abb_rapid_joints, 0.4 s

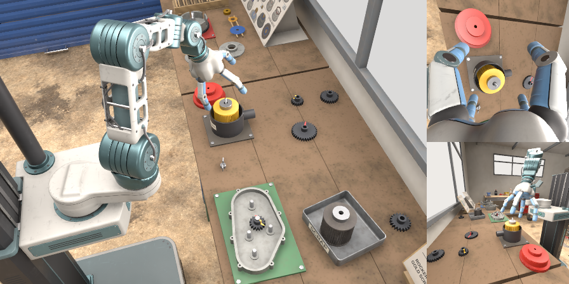R joints 12 -67 9 115 13 34 93, 522 275 171, 36 18 -91, 65 -75 11, 152, tips 0 -85 158, 87 0 158, 0 86 158, -86 0 158. Torso joints 576. Camera 305 -727 1024, 12 66 -74, 96 -25 -7
MoveAbsJ [12.4,-67.2,9.4,114.9,13.2,33.7,92.9], vmax, fine, tool0;
g_MoveTo 152.2;
Set_thumb [0.0,-85.2,157.7];
Set_index [87.1,0.0,157.9];
Set_middle [0.0,86.1,157.9];
Set_ring [-86.2,0.0,157.7];
Set_torso [576.0];

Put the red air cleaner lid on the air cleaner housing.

MoveAbsJ [6.0,-61.0,18.3,102.9,10.5,44.2,76.5], vmax, fine, tool0;
g_MoveTo 134.7;
Set_thumb [0.0,-78.2,157.7];
Set_index [77.2,0.0,158.0];
Set_middle [0.0,77.2,158.0];
Set_ring [-78.1,0.0,157.6];
